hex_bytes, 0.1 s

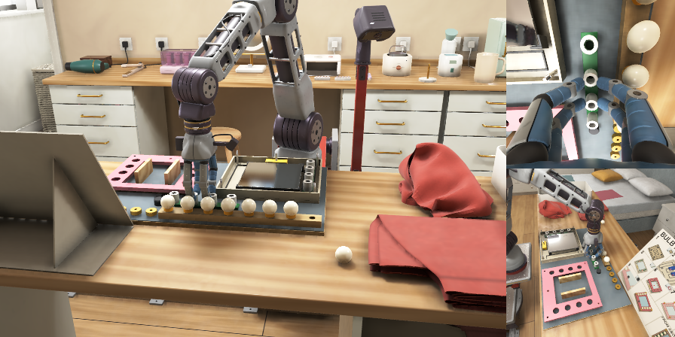R -129 467 1028, 0 100 -1, -17 -1 -99, 16, tips 18 -16 147, 18 16 147, -18 18 147, -18 -16 147. Base. Camera 1314, -1 37 93, 100 2 0

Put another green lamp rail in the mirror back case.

800800800800800800FFF80083E7E880079F7D580079E7DC80085E7DB800800800
